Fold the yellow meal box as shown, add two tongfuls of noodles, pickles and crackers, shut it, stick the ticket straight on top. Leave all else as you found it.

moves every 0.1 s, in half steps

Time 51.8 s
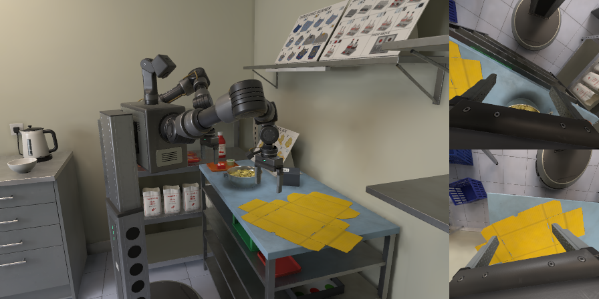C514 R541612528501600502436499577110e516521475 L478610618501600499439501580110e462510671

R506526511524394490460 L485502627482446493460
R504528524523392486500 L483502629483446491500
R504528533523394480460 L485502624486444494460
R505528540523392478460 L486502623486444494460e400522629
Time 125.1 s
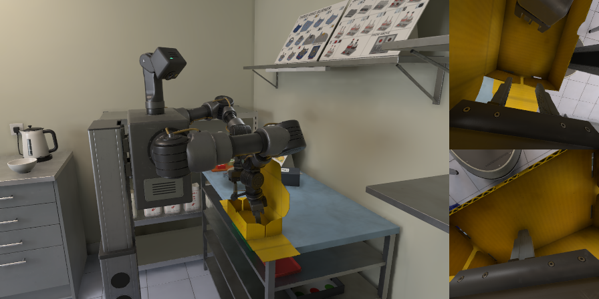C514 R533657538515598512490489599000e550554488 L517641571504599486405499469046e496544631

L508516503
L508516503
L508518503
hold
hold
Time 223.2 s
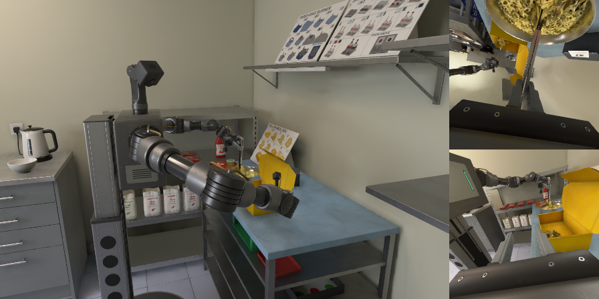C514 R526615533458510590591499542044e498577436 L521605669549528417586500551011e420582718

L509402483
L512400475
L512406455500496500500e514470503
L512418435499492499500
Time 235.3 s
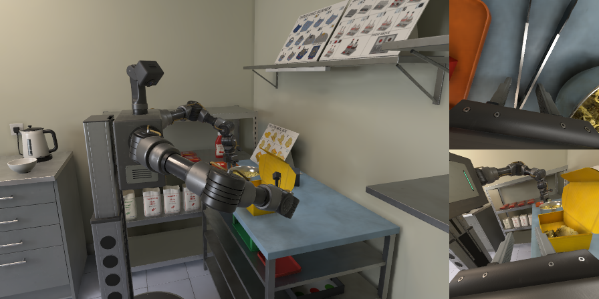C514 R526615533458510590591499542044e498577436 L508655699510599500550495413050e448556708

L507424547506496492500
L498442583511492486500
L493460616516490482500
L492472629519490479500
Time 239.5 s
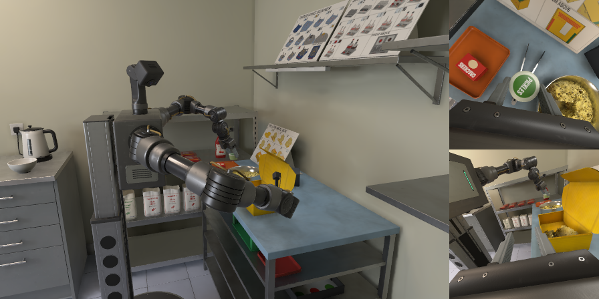C514 R526615533458510590591499542044e498577436 L510627700537588529562500421056e437548713

L508500360500520500500e577478455
L510500361500520500500e582466444
L508500360499522501500e587460431
L507502361499522501500e585466424
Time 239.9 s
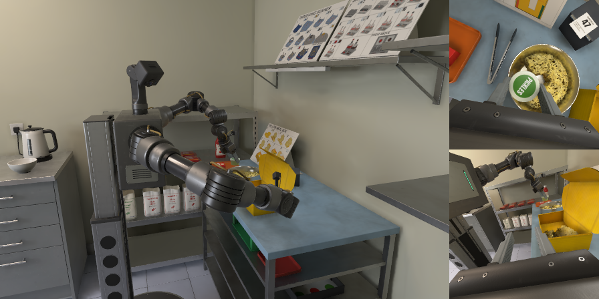C514 R526615533458510590591499542044e498577436 L512627669541588523548500412056e453541702

L508500363499520501500e586462413
L510500364500520500500e584464403
L515500364500520500500e583476393
L521504367500518500500e574490396
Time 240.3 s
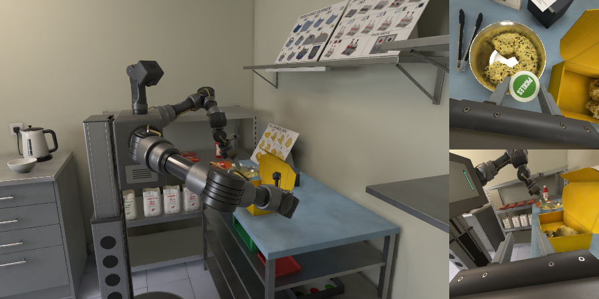C514 R526615533458510590591499542044e498577436 L514627641544588517536501407056e471535682

L535506370e570498389
L545508372e566506379
L553508375e553492369
L559508377e542492366
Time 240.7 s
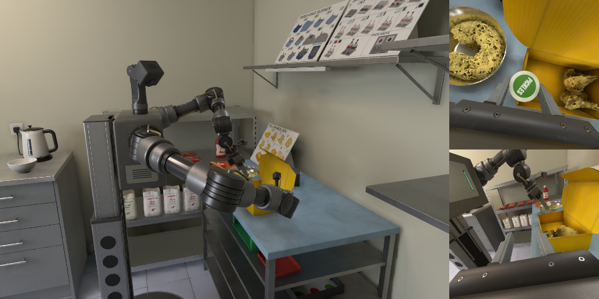C514 R526615533458510590591499542044e498577436 L522629618544588516533500406056e484535657

L562506380499502499500e532502376
L556508389
L536504428
L513502473
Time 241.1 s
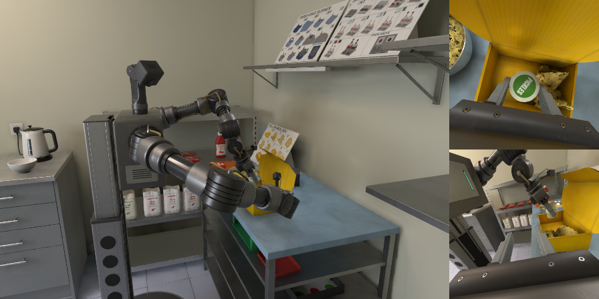C514 R526615533458510590591499542044e498577436 L533631596544588516533500406056e489536635

hold
hold
hold
hold
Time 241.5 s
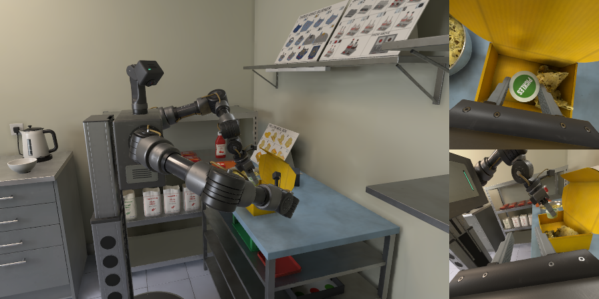C514 R526615533458510590591499542044e498577436 L533631597545588515533499405056e489537636

hold
L501500499
hold
hold
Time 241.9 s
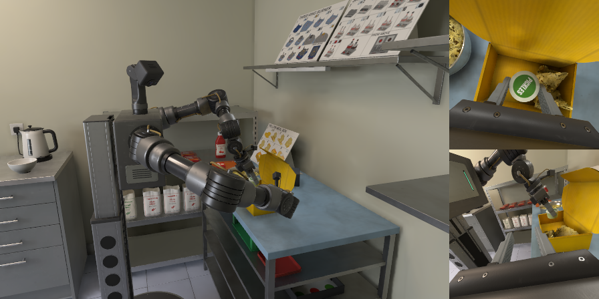C514 R526615533458510590591499542044e498577436 L533631597545588515533500405056e489537635

hold
L517526509
L534554517
L544570524
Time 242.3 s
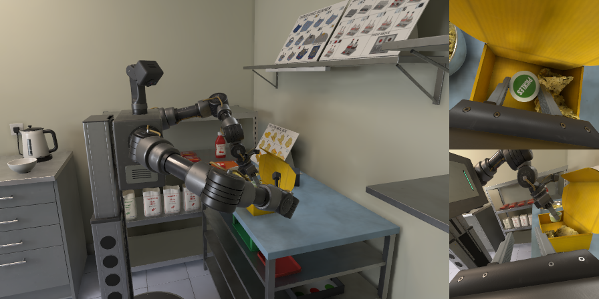C514 R526615533458510590591499542044e498577436 L536636598544588515533500405056e491541636

L542568523
L534558517
L523546511501500499500
L514536506
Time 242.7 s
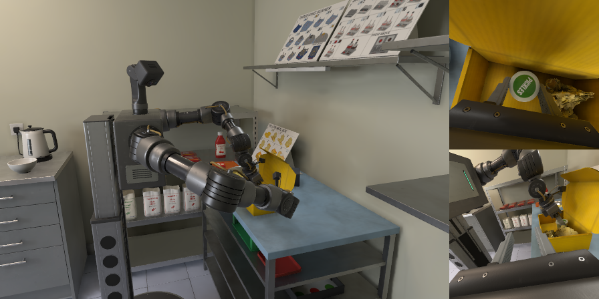C514 R526615533458510590591499542044e498577436 L543648602544588515533500405056e492552636

L510532504500500500511
L506520503
hold
hold
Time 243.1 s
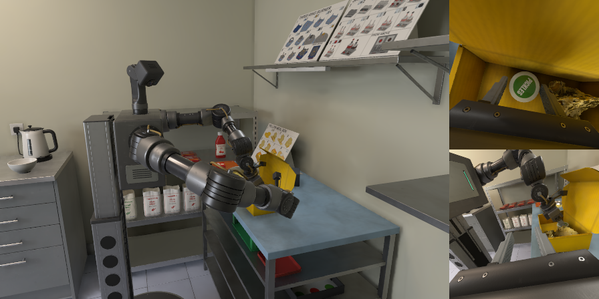C514 R526615533458510590591499542044e498577436 L545653602544588515533500405067e493555636

hold
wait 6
L499500501
hold
hold
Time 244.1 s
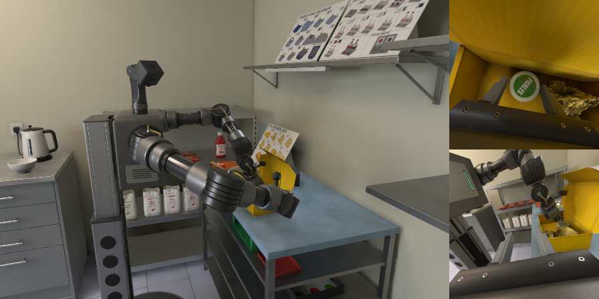C514 R526615533458510590591499542044e498577436 L545653602544588515533500405067e493555636

hold
L486464494e496466501
L469426488e491436503
L449398483e486416506
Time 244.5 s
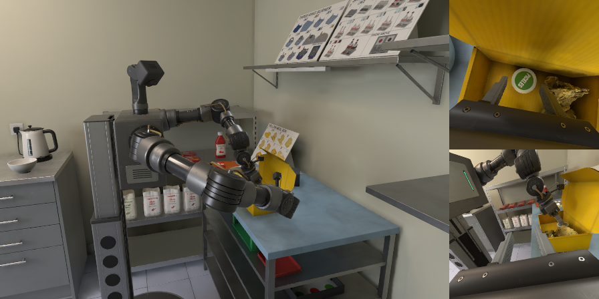C514 R526615533458510590591499542044e498577436 L541643601545588515533500405067e492549636

L434398490500498500509e482416507
L430420532499486501500e477426534
L434454584496472504500
L444484620494464506500
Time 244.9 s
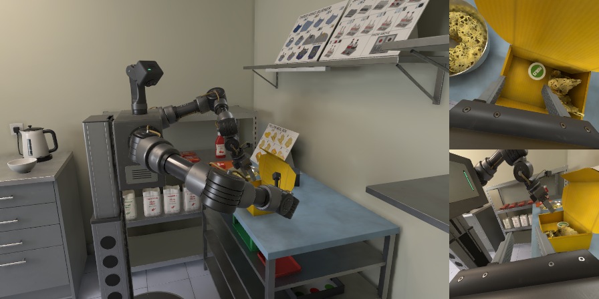C514 R526615533458510590591499542044e498577436 L527629610542589519544498410076e488535644

L454502635494460506500
L455510640494458506500e467500603
L454512638496458504500e460500604
L455508634496460504500e454502601
